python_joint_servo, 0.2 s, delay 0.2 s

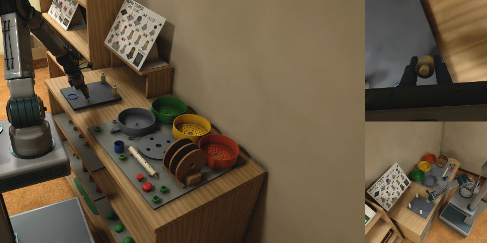R joints -86 34 -33 120 -8 23 77, 363 350 67, 37 -8 -93, -20 -98 0, 27. Torso joints 447. Camera 21 -1099 942, 45 69 -57, 87 -48 11
arm.servo_j([-1.499, 0.593, -0.573, 2.103, -0.137, 0.394, 1.349])
arm.gripper.move(0.027)
torso.move(0.447)

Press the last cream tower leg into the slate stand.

arm.servo_j([-1.487, 0.608, -0.567, 2.109, -0.131, 0.357, 1.348])
arm.gripper.move(0.015)
